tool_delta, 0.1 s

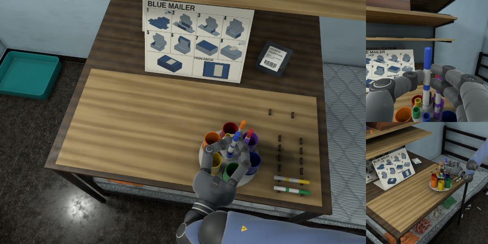R 128 722 286, 44 4 90, 90 4 -44, 9, tips 0 -16 176, 15 15 178, -15 16 178. Base. Camera 1797, -1 90 44, 100 1 0

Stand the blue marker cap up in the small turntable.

R464502508495505496491t500508497i500493498m500494497 B500500500
